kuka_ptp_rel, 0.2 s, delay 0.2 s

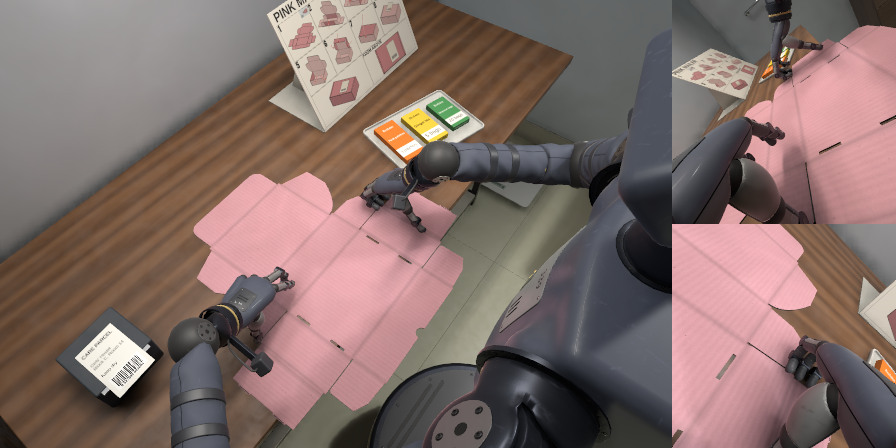R joints 16 39 -38 122 22 -87 47, 433 -186 786, -17 0 -99, 99 1 -17, 96, tips 17 -30 115, 23 81 105, 4 83 111, -13 79 106, -32 69 91. L joints 35 50 -52 97 100 -51 -60, 479 143 806, 5 -25 -97, -17 95 -26, 96, tips 17 13 123, 23 -106 124, 6 -106 125, -10 -40 66, -21 -39 60. Torso joints 677. Base. Camera 136 355 1648, 36 -43 -83, -78 -63 -2

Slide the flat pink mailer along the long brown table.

R: PTP_REL {A1 2.72, A2 -0.43, A3 0.87, A4 0.55, A5 2.23, A6 -2.74, A7 -0.96}
L: PTP_REL {A1 0.17, A2 2.44, A3 0.52, A4 4.69, A5 -0.62, A6 0.15, A7 3.61}
L: SET_thumb({thumb_x -1.3, thumb_y -0.2, thumb_z 0.1})
